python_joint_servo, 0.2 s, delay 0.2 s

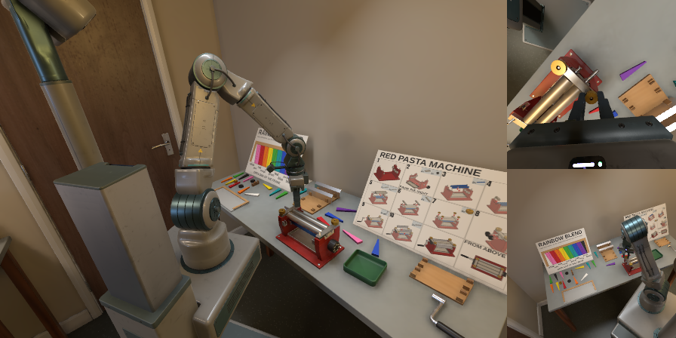R joints -9 23 -48 129 27 39 10, 371 -204 904, -1 0 -100, 93 37 -1, 22. Torso joints 491. Base. Camera -367 -414 1371, 82 42 -38, 40 -91 -13
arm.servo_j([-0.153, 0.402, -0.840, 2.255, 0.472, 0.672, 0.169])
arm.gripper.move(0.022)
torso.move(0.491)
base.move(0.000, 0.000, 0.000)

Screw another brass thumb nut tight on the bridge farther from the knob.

arm.servo_j([-0.325, 0.513, -1.070, 2.248, 0.662, 0.768, 0.939])
arm.gripper.move(0.000)
